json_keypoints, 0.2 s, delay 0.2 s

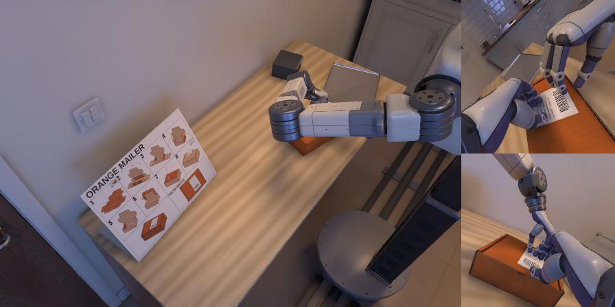R 351 -2 113, 57 11 -81, 81 -22 54, 21, tips 14 28 124, 21 65 125, 4 64 125, -12 65 121, -28 67 109. L 433 -25 90, -6 0 -100, 23 97 -1, 23, tips 16 -28 125, 21 -66 126, 4 -65 125, -13 -67 121, -28 -68 109. Base. Camera 52 971 1103, 40 -48 -78, -77 -64 0
{"right": {"points": [282.1, -15.4, 210.6, 333.8, 2.3, 101.9, 367.2, -6.9, 124.0], "thumb": [14.2, 28.4, 124.5], "index": [21.4, 64.7, 125.4], "middle": [4.3, 64.3, 124.8], "ring": [-12.2, 65.2, 121.1], "little": [-27.8, 67.1, 108.8]}, "left": {"points": [440.9, -25.0, 209.5, 438.4, -4.1, 89.5, 428.4, -45.6, 90.0], "thumb": [15.6, -28.1, 124.8], "index": [20.9, -66.0, 125.5], "middle": [3.8, -65.4, 124.9], "ring": [-12.9, -66.8, 121.2], "little": [-27.8, -68.4, 109.3]}, "base": [0.0, 0.0, 0.000]}

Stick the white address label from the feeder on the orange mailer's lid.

{"right": {"points": [241.0, -77.5, 202.1, 303.3, -56.4, 99.7, 334.7, -63.9, 125.6], "thumb": [15.0, 28.5, 124.4], "index": [21.4, 64.8, 125.4], "middle": [4.4, 64.0, 125.2], "ring": [-12.1, 65.3, 121.1]}, "left": {"points": [433.8, -21.8, 216.9, 430.6, -0.5, 96.9, 420.2, -42.9, 97.6], "thumb": [11.1, -29.7, 124.5], "index": [20.8, -65.5, 125.6], "middle": [3.8, -69.3, 127.9], "ring": [-12.9, -66.8, 121.3], "little": [-27.7, -68.3, 109.3]}, "base": [0.0, 0.1, 0.000]}
